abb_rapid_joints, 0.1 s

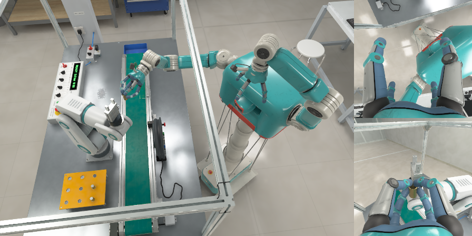R joints 65 52 -13 89 -126 65 -30, 662 -312 733, 92 28 -27, 2 -73 -68, 16, tips 0 -10 121, 10 0 120, 0 19 123, -19 0 123. L joints 151 44 -88 69 -30 115 -21, 275 77 851, 0 0 -100, 0 -100 0, 126, tips 0 73 123, 73 0 123, 0 -73 123, -73 0 123. Torso joints 665. Camera 885 398 1596, -32 -44 -84, -80 60 -1
T_ROB_R: MoveAbsJ [64.8,51.9,-12.7,88.8,-126.5,65.4,-30.3], vmax, fine, tool0;
T_ROB_R: g_MoveTo 16.1;
T_ROB_R: Set_thumb [0.0,-10.4,121.5];
T_ROB_R: Set_index [10.2,0.0,120.2];
T_ROB_R: Set_middle [0.0,19.1,123.3];
T_ROB_R: Set_ring [-19.1,0.0,123.4];
T_ROB_L: MoveAbsJ [151.2,43.8,-88.1,69.3,-30.3,115.5,-21.2], vmax, fine, tool0;
T_ROB_L: g_MoveTo 126.1;
T_ROB_L: Set_thumb [0.0,72.7,123.1];
T_ROB_L: Set_index [72.8,0.0,123.1];
T_ROB_L: Set_middle [0.0,-72.8,123.1];
T_ROB_L: Set_ring [-72.8,0.0,123.1];
Set_torso [665.4];

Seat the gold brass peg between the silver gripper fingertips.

T_ROB_R: MoveAbsJ [65.6,51.9,-12.9,87.5,-127.0,65.3,-30.4], vmax, fine, tool0;
T_ROB_R: g_MoveTo 1.1;
T_ROB_R: Set_thumb [0.0,-9.2,120.5];
T_ROB_R: Set_index [9.2,1.0,119.9];
T_ROB_R: Set_middle [-3.0,7.1,118.3];
T_ROB_R: Set_ring [-7.1,2.0,118.4];
